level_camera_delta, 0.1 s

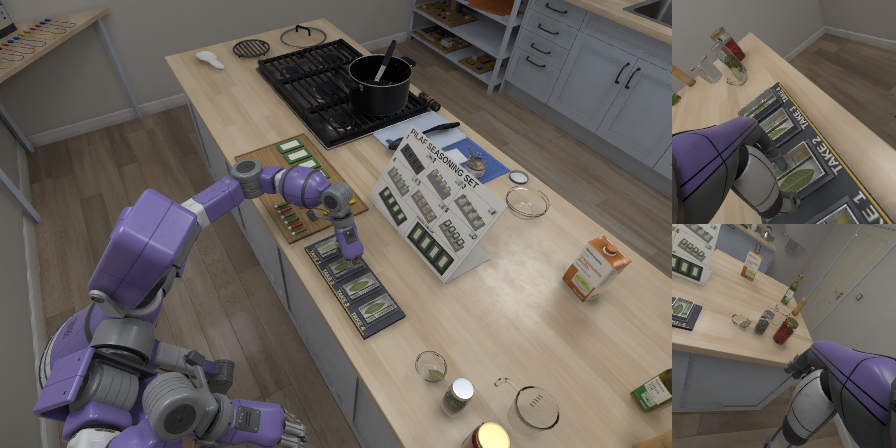R -125 783 194, 0 100 0, 100 0 0, 96, tips 15 -12 123, 21 106 124, 4 106 125, -13 107 122. L 20 1001 722, -8 98 17, -48 -19 86, 18, tips 15 -23 124, 15 -70 125, 6 -44 70, -10 -41 62. Base. Camera 1953, 0 75 66, 100 0 0

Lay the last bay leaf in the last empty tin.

R500500500 L500482516499491498501t500501500i500500500m500500502r500500503 B500500500
